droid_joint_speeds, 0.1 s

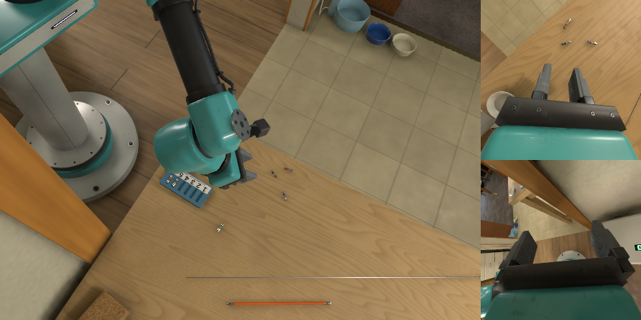R joints 41 10 133 85 38 59, 393 -383 143, 73 40 -56, 18 -90 -41, 94. L joints -16 66 57 116 -63 96, 799 54 53, 39 48 -79, 77 -64 -1, 32. Camera 928 -232 767, -19 38 -91, 79 61 9

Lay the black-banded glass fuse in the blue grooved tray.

[0.00, 0.00, 0.00, 0.00, 0.00, 0.00, 0.00, 0.12, 0.31, -0.74, 0.16, -0.53, 0.06, 0.65]
